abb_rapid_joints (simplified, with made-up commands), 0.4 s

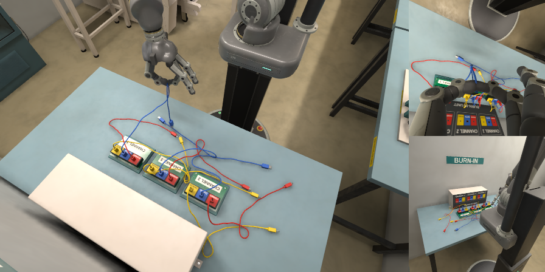R joints 102 20 57 137 -18 40 -157, 324 -217 221, 12 18 -98, -30 94 14, 0, tips 0 -11 157, 30 95 176, 0 5 159, -30 94 176. Torso joints 902. Base. Camera 778 136 839, -44 -20 -87, -43 90 1
MoveAbsJ [101.7,20.3,56.6,137.3,-18.3,40.1,-156.9], v10, fine, tool0;
g_MoveTo 0.0;
Set_thumb [0.0,-11.5,157.0];
Set_index [30.3,94.5,176.2];
Set_middle [0.0,5.0,158.8];
Set_ring [-30.3,94.0,176.0];
Set_torso [901.7];
Set_base [0.0,0.0,0.0];

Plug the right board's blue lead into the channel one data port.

MoveAbsJ [95.9,26.9,48.4,134.8,-24.5,36.2,-152.9], v150, fine, tool0;
Set_thumb [0.0,6.6,144.8];
Set_index [30.3,94.4,175.8];
Set_middle [0.0,-23.5,137.3];
Set_ring [-30.3,94.1,175.9];
